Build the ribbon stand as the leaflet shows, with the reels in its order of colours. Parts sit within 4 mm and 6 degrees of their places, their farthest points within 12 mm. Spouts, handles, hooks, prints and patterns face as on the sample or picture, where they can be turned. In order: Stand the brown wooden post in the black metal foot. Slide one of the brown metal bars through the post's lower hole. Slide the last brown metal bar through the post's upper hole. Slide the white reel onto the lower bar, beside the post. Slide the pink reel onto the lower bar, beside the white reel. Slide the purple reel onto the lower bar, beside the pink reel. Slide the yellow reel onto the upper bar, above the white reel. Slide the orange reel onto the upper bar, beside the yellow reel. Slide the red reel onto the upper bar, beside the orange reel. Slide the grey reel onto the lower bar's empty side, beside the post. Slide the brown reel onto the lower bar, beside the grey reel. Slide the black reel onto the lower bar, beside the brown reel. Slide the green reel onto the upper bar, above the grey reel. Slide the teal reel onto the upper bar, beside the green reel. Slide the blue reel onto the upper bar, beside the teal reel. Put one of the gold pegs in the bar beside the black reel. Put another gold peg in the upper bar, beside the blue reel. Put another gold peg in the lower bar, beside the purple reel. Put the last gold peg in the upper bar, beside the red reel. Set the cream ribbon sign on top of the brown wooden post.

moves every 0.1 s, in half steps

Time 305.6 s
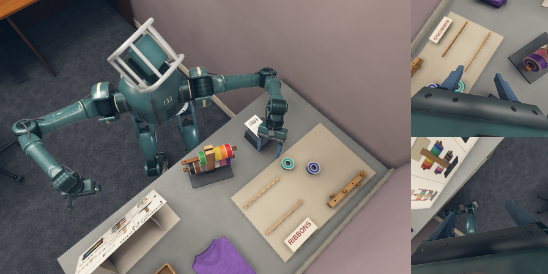C566 R378784311501600500402501480110e325740362 L564779354490580441414523545071e569773449

L574570503486494526500
L574568503485494524500
L574566503485494524500e485538520
L574566503486494526500e490528509
L570564501486494526500e496516501
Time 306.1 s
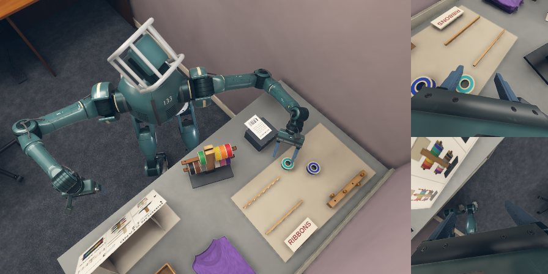C566 R378784311501600500402501480110e325740362 L585797354475567430408506539071e565784456

L559552501489494519500e500500500
L540534502493496512500e503490501
L523518502497498507500
L509508499
L502502499
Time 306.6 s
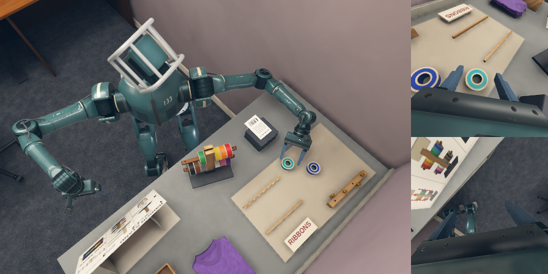C566 R378784311501600500402501480110e325740362 L593804355471561426407500536071e565783455

hold
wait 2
L500510500498500501500
L502522499
L502530499
L500532500
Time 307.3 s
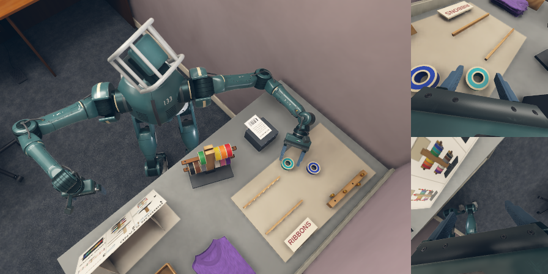C566 R378784311501600500402501480110e325740362 L593808354471560426407500536071e565783455

L500530500
L500528500
L500520500
L500512500e497508499
Le497508499
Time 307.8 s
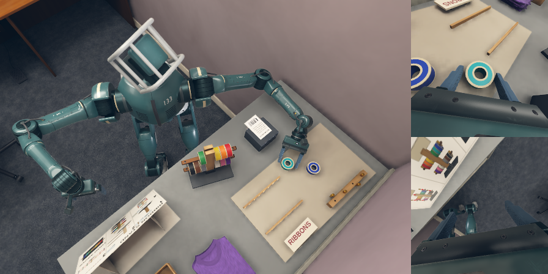C566 R378783311501600500402501480110e325740362 L593814354471560426407500536071e565785456

hold
L500500500
L500500500502500499480
hold
hold
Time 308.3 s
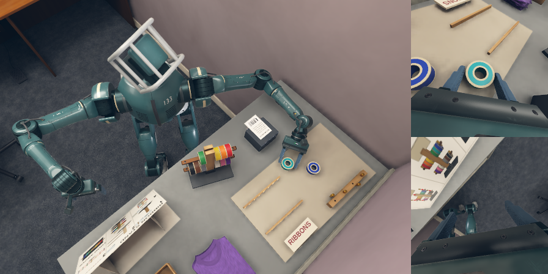C566 R378784311501600500402501480110e325740362 L593815354471561426407500536060e565785455

hold
hold
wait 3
L500488500
L500474500
L494452499
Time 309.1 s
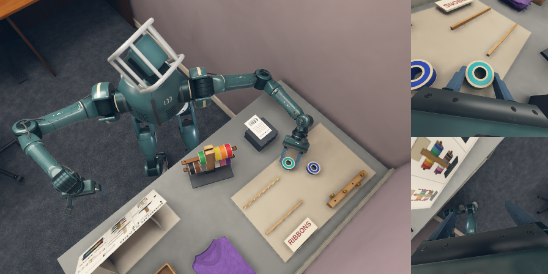C566 R378784311501600500402501480110e325740362 L593812354471561426407500536058e565784455

L489434498502500496500
L474422493504504492500e506486494
L459416489508506490500e508480490
L451410488510508486500e512470482
L448410487512508485500e515464476
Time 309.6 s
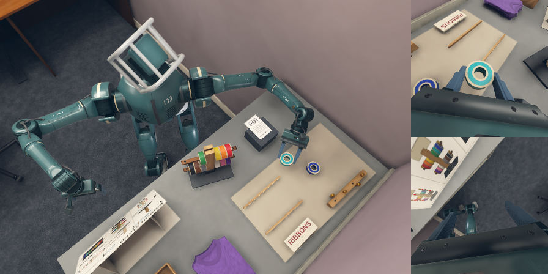C566 R378784311501600500402501480110e325740362 L585791353474567431409505540058e567778454

L448410487510508486500
L446410488510508486500
L446408488512508485500
L446410488512508485500
L443412488512510485500
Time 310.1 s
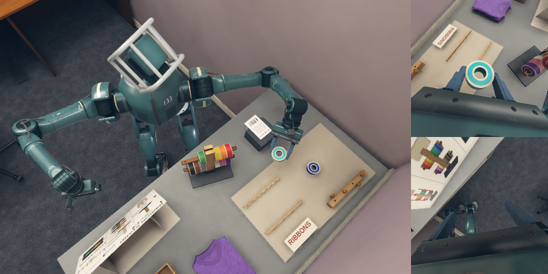C566 R378784311501600500402501480110e325740362 L570766350480578441413514548058e571765444

L441414487512510485500
L441416487512508485500
L439416488512508485500e489414452
L436416488512508485500
L436418488510508483500
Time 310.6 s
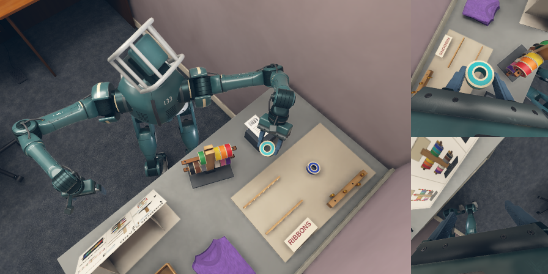C566 R378784311501600500402501480110e325740362 L553743346487586451420520557058e569743430

L435422486513508484500
L433424487513508484500
L432436488512508482500
L429450488512508482500
L426468487514508481500e447436461
